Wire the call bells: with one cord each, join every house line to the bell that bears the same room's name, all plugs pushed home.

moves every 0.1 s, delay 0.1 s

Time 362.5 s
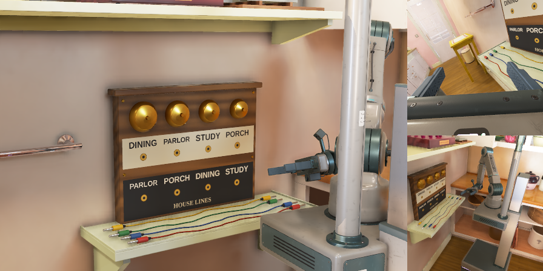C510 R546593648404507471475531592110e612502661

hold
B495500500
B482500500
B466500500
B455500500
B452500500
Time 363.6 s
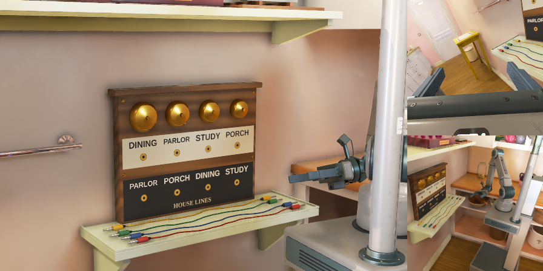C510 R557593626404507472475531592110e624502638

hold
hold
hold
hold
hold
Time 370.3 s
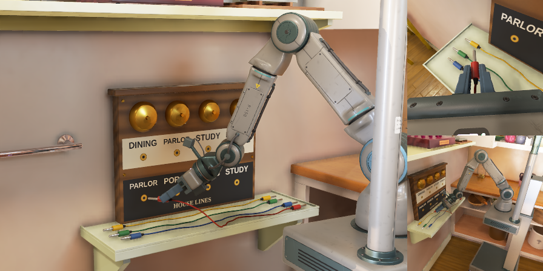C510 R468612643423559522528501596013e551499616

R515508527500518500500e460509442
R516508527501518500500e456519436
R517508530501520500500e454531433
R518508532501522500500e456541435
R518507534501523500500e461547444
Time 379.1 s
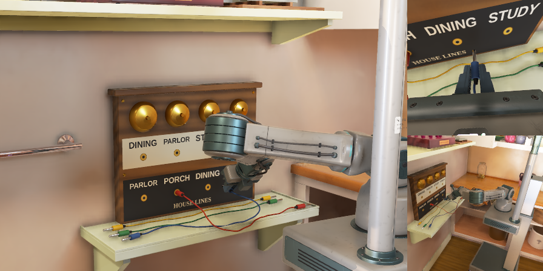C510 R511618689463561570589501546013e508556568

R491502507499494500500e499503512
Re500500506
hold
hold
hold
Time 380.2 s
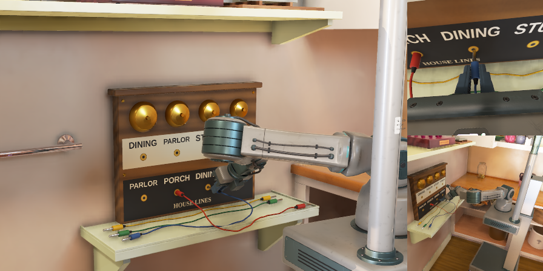C510 R504620694455562565583501556013e507558575

R489500517e500503514
R489500518e500503513
R488500518e500504512
R490500515e500504509
R493500510
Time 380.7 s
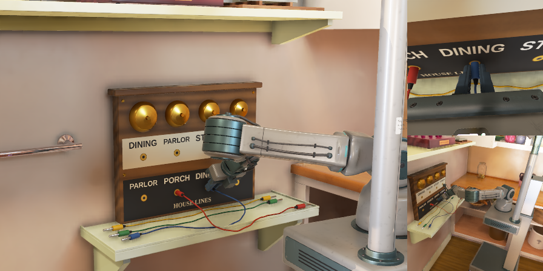C510 R499620700456563564583501556013e507558581

R497500504
R501500498
R502500497
hold
hold
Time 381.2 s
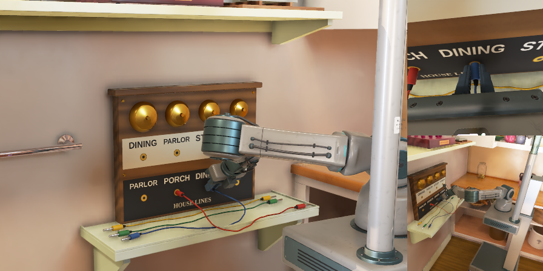C510 R499620700455562565583501556013e507558580

R502500499500500500521
hold
hold
hold
hold
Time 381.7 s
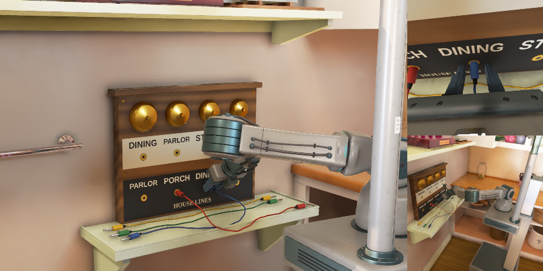C510 R500620700455562565583501556034e507558580

hold
R503491493
R504483485500498500500
R492478475501492501500e502487481
R476480468501485501500e502490478
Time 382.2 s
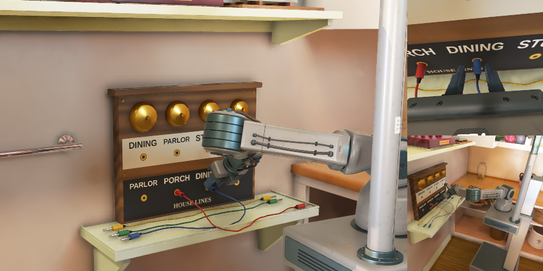C510 R499614693452561563580501560034e508554574

R461488463501479500500e502494480
R452495461501476501500e501500484
R448504461501475502500e500505489
R447509462501475502500e499510493
R447513464501475501500e498514497
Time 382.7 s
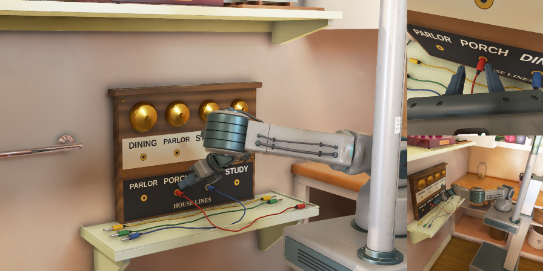C510 R477612675431559541551501586034e508553567

R448515465500475501500e498514502
R448517465500475502500e498514505
R449517466500475502500e498516508
R451516468500476502500e498516511
R455516473500479502500e498517514
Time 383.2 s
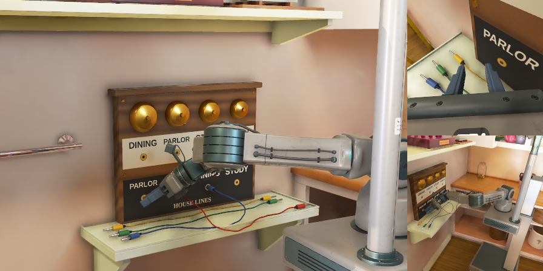C510 R449620656418557506507501600034e507561568

R468516483500487501500e497515511
R481517493500495501500e499514508
R492511498500499501500e499509504
Re500503501
R500498501
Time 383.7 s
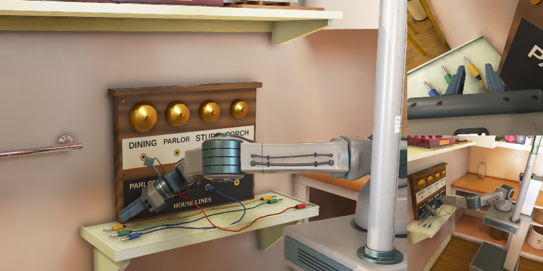C510 R436628649417556492491500600034e507569572

hold
hold
hold
hold
R500499501
hold
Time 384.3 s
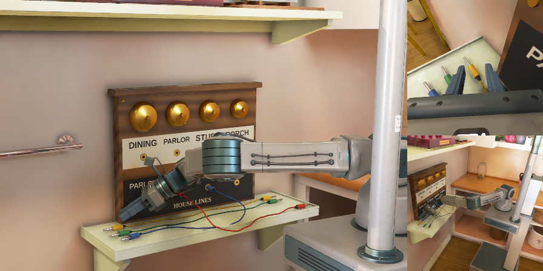C510 R436627649417556492491500600034e507568573

hold
hold
R496508498
R492515496499499500500
R491518496
R492517498e500512504
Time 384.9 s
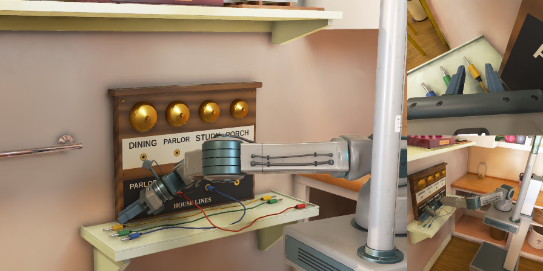C510 R434630649417555492490501600034e507570574

R495510499
hold
R500500500
R501500500500500500466
hold
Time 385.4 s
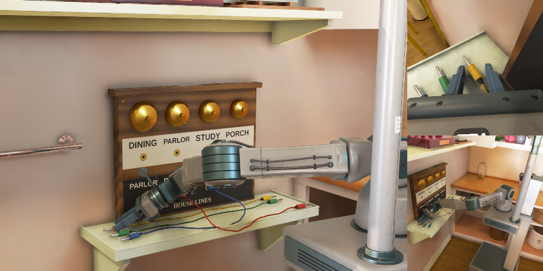C510 R432635648417555491490501600034e507573574

hold
hold
hold
hold
R506491499500502500500
R511482497500505500500
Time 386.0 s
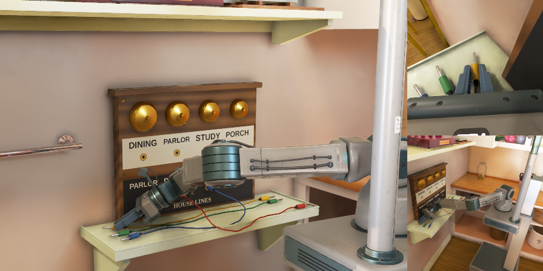C510 R432635648417555491490501600013e507573574

R514472497500512500500e502480470
R516469499500519500500e504478463
R517473502500524500500e507476459
R518481506500527500500e509479461
R520488510501528500500e509486466
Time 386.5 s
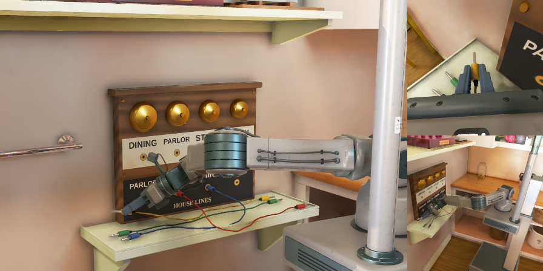C510 R440622647418555513517502599013e508562559

R523494512501528500500e509490470
R526498512500528500500e509489475
R527500512500528499500e509488479
R526500511500527499500
R523500511500524500500
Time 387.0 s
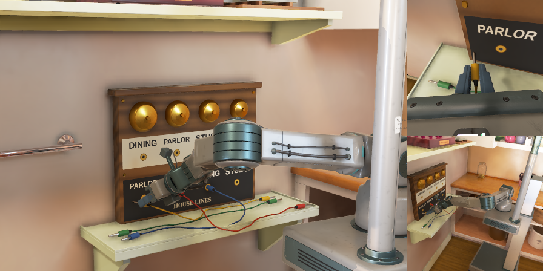C510 R452619653435556552563502578013e513555544

R512500513500518500500
R500501513500512500500
R497502509500506499500
R499500504500502500500
R500500500
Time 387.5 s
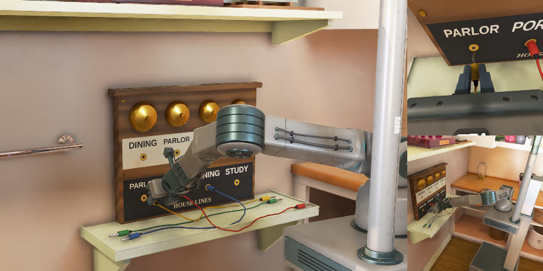C510 R457619659453556568583501556013e514548545

hold
R500500500
hold
R498500503
R495501507
R493501510
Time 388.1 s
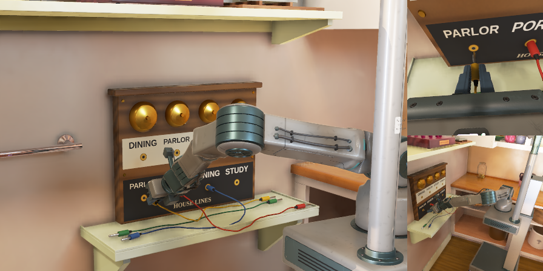C510 R457619660453556569583501556013e513548547

R492500512
R492500513
R490500515
R489499517
R488499518
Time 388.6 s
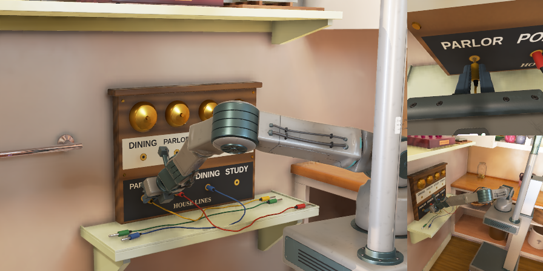C510 R453620666453556568583501556013e512547554

R488500517
R491500512501500501500
R495499508
R500499501
R502499499
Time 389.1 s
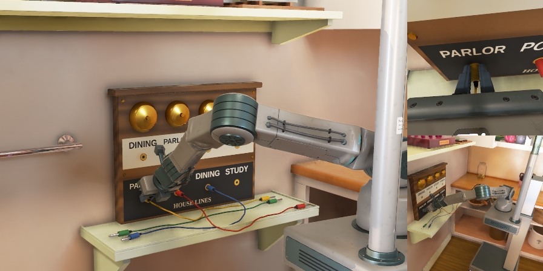C510 R451620668454557568583501555013e511545559

R502499499
R502499499
hold
hold
R502499500500501500521
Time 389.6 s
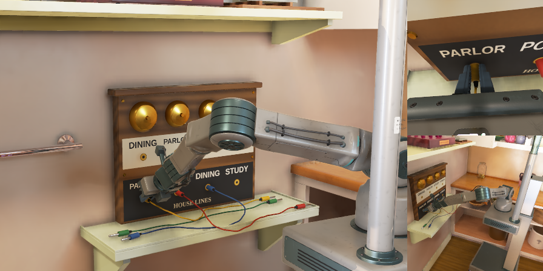C510 R451620668453556568583502555013e511547557

R502499499
R501499498501500500500
hold
R500500500500500500500
R501500501
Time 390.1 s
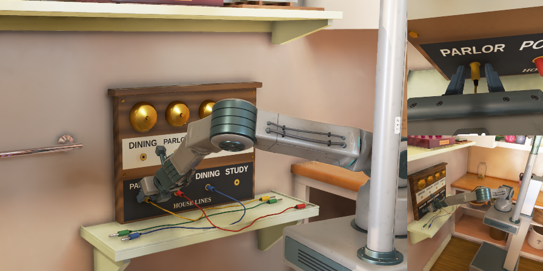C510 R451619668454556569583501555034e511547556

R501500501
hold
hold
R505491495
R512484491500501500500
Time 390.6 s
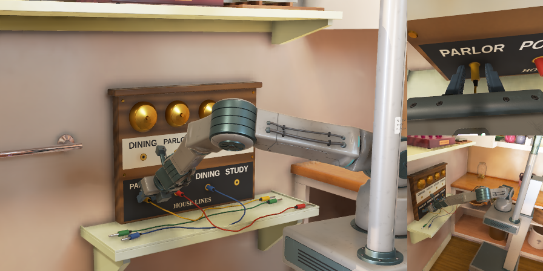C510 R452619668454556569583501555034e511547556

R527483497500506500500
R541489510500511500500
R550496521499515500500
R555501528499517500500
R557503532499518499500
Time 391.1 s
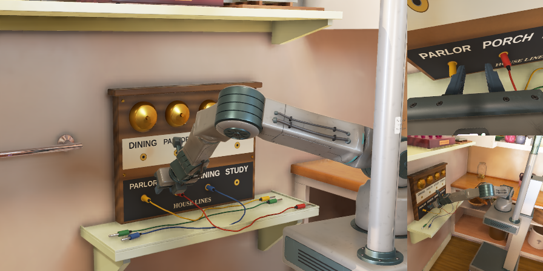C510 R468613670464556574590502543034e514539553

R555502533500518499500
R554500534500517500500
R555499535500517500500
R554498536499518500500
R553499536499518500500
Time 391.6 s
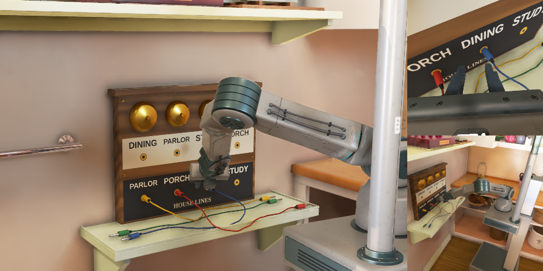C510 R501614690492557582600502508034e513534570

R553502536499518500500
R552506536499518499500
R551512536499518500500
R550516535499518500500
R546520533499516500500
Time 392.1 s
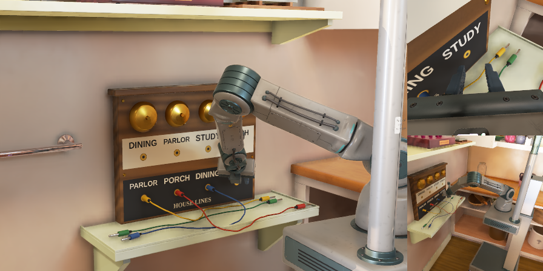C510 R527617708517559579597501478034e515532589

R539521530500513500500e509511546
R527520523500509500500e506513534
R514516514e502513519
R505510506500501500500e500509508
Re500503503
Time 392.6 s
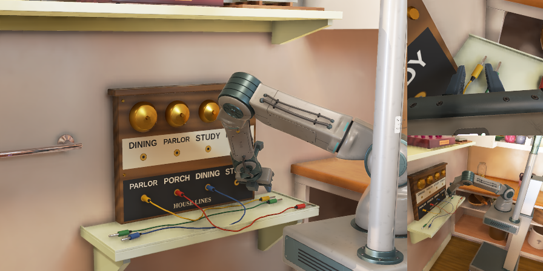C510 R544627722533559573591501458034e519538610

hold
hold
R500500500
hold
R502503503
R506509509
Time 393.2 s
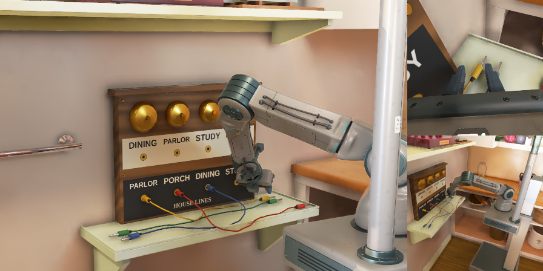C510 R545628722533559573591501458034e519539611

R506515510
R503518506
R501515501
R500507500
hold
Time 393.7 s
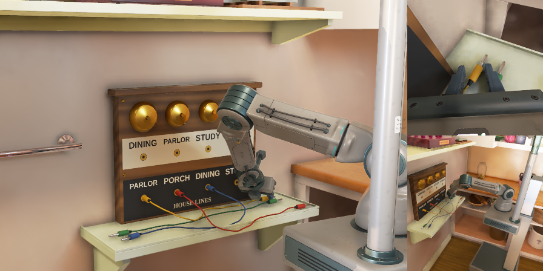C510 R547635725533559573591501458034e518546614

hold
R500500500500500500466
hold
hold
hold
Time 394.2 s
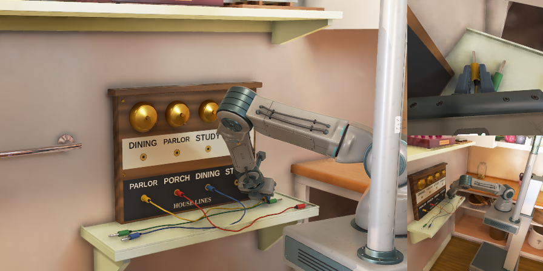C510 R547635725533559573591501458013e518546614

hold
hold
hold
hold
hold
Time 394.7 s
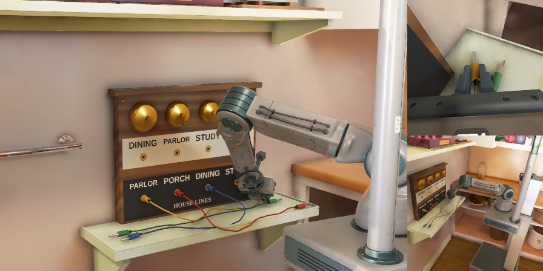C510 R547635725533559573591501458013e518546614

hold
R500492494500498500500
R498483487500495500500
R490474479500491500500
R480470474500488500500
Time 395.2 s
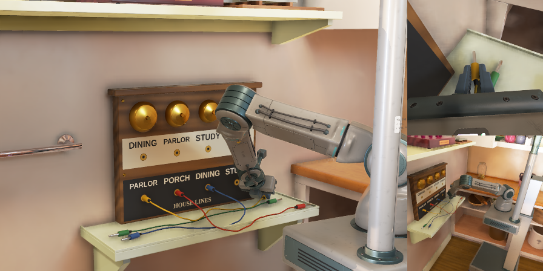C510 R546632723531559574592501461013e517544610

R469470470500485500500
R461471468500483500500
R457472467500482500500
R457473467500482500500
R457473467500482500500
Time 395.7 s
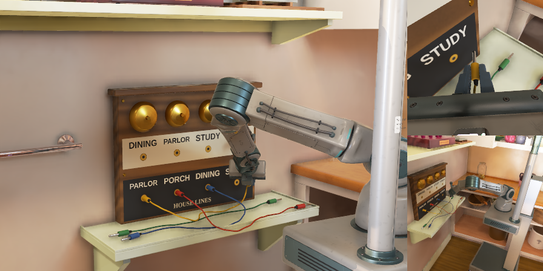C510 R529616707508559580599501489013e512537584

R457473467500482500500
R456472467500482500500
R456472467500482500500
R457473467499482500500
R457473468499482500500
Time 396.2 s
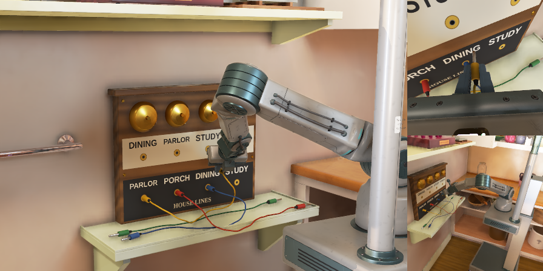C510 R505601688481559578597501523013e517527564

R459474471500483500500
R462477475500484500500
R470485486500487500500
R479493497499490501500
R489498502
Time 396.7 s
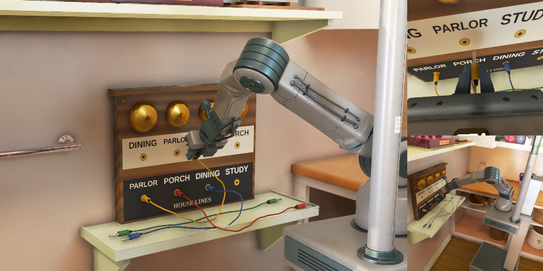C510 R484589674459560569586500550013e525516556

R497499502500498500500
R500499500
hold
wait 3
R501501500
hold
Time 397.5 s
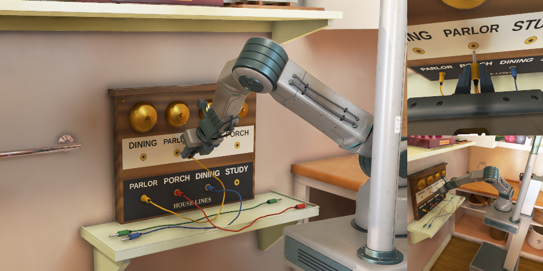C510 R481588675456560567584501555013e525515558

hold
hold
R496499505
R493499510499499500500
R492500512
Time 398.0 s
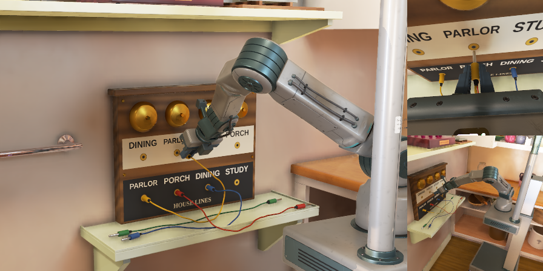C510 R480588676455560566583501555013e524516559

R492500512
R491499514
R490500516
R489500518
R488500518501500501500
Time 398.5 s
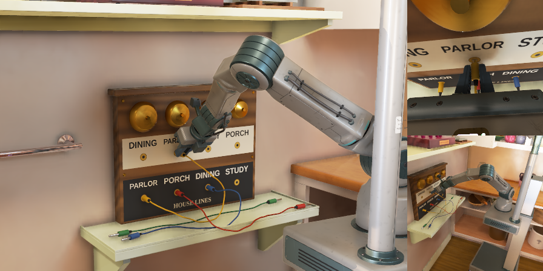C510 R476588682455561565583501556013e524515567

R490500515
hold
R497499504e495509494
R501499499
R502499498
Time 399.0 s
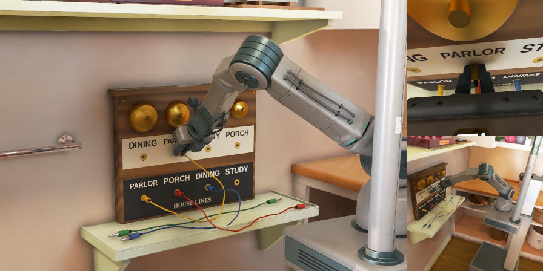C510 R475588684455561565583501556013e524515570

R502499498
hold
hold
R502499499500501500517
hold
R501499499500500500500
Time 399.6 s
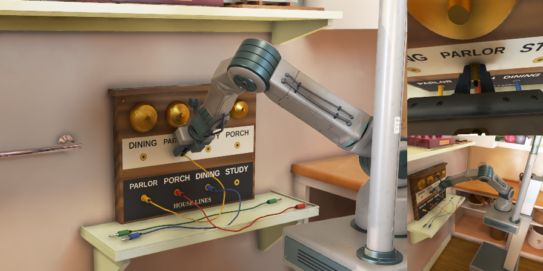C510 R476588684455560566583502555030e523516568

hold
hold
R501500500
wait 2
R504493494
R510487490500501500500
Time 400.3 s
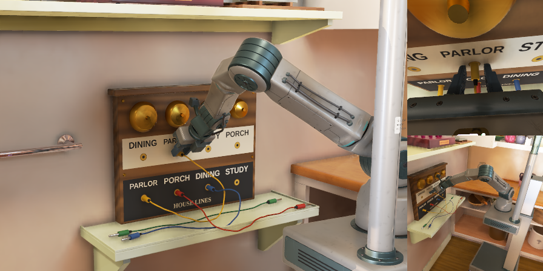C510 R476588684455560566583502555030e523516568

R524490493500508500500
R537500501500515500500
R544514511500521500500
R547525520500525500500
R548531525500526500500
